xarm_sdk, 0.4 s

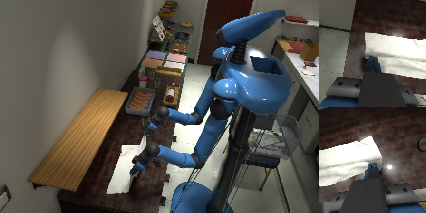R 491 52 165, 45 0 -89, 0 -100 0, 2. L 489 385 164, 45 0 -89, 0 -100 0, 2. Base. Camera 257 1257 1247, 11 -81 -57, -98 -18 7
right.set_servo_cartesian([490.5, 51.5, 164.5, -179.9, -27.0, -0.3])
right.set_gripper_position(17)
left.set_servo_cartesian([489.1, 385.2, 163.7, -180.0, -26.9, -0.1])
left.set_gripper_position(17)
base.move(0.0, 0.0, 0.0)

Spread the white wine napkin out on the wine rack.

right.set_servo_cartesian([449.3, 51.5, 122.1, -179.7, -23.3, -0.4])
right.set_gripper_position(42)
left.set_servo_cartesian([447.9, 385.3, 121.5, -179.8, -23.1, -0.2])
left.set_gripper_position(37)
base.move(0.0, 0.1, 0.0)
